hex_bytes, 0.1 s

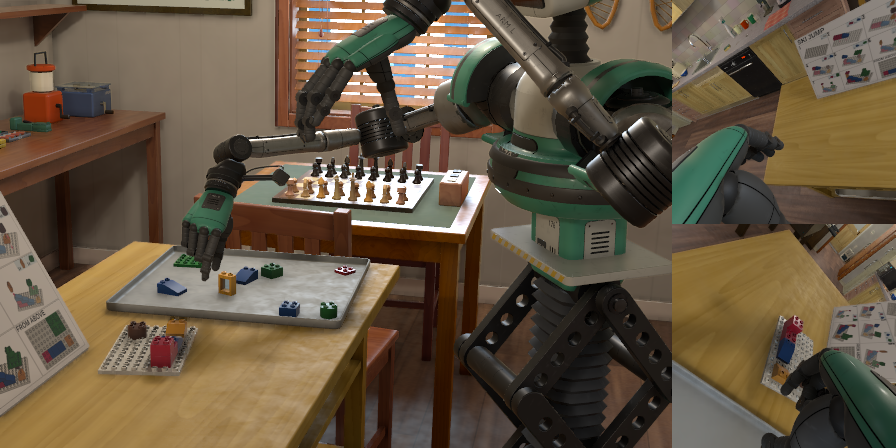R -214 543 1686, -13 99 1, -19 -2 -98, 28, tips 15 17 125, 15 76 125, 6 44 74, -10 40 66, -21 39 60. L 24 196 1166, 0 100 0, 96 0 28, 96, tips 15 12 123, 21 -106 124, 4 -106 125, -13 -107 122, -28 -104 102. Base. Camera 637, 0 26 97, 100 -2 0

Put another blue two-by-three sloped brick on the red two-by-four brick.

81176E7FF7EB7F473CB3F800800800800800800800800800800800800800800800800800800800800800000800800800800800800800800800800800800800800800800800800
